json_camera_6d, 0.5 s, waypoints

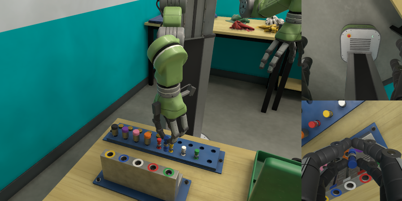R 60 102 670, 8 83 56, 59 41 -70, 0, tips 18 -6 146, 18 7 146, -18 15 146, -18 -13 147. L 478 -132 822, 0 86 52, -92 20 -33, 126, tips 18 74 147, 18 -74 147, -18 -74 147, -18 74 147. Base. Camera 595, -1 -86 -51
{"right": {"position": [0.060, 0.102, 0.670], "rotation": [0.802, -0.387, 0.454, 0.591, 0.409, -0.696], "gripper": 0.000, "thumb": [0.018, -0.006, 0.146], "index": [0.018, 0.007, 0.146], "middle": [-0.018, 0.015, 0.146], "ring": [-0.018, -0.013, 0.147]}, "left": {"position": [0.478, -0.132, 0.822], "rotation": [0.386, 0.475, -0.791, -0.923, 0.203, -0.328], "gripper": 0.126, "thumb": [0.018, 0.074, 0.147], "index": [0.018, -0.074, 0.147], "middle": [-0.018, -0.074, 0.147], "ring": [-0.018, 0.074, 0.147]}, "base": [0.000, 0.000, 0.000]}

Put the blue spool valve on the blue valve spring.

{"right": {"position": [-0.052, 0.101, 0.633], "rotation": [0.804, -0.381, 0.457, 0.590, 0.413, -0.694], "gripper": 0.000, "thumb": [0.018, -0.004, 0.145], "index": [0.018, 0.003, 0.144], "middle": [-0.018, 0.009, 0.145], "ring": [-0.018, -0.007, 0.145]}, "left": {"position": [0.477, -0.132, 0.822], "rotation": [0.386, 0.475, -0.791, -0.923, 0.203, -0.328], "gripper": 0.126, "thumb": [0.018, 0.074, 0.147], "index": [0.018, -0.074, 0.147], "middle": [-0.018, -0.074, 0.147], "ring": [-0.018, 0.074, 0.147]}, "base": [0.000, 0.000, 0.000]}
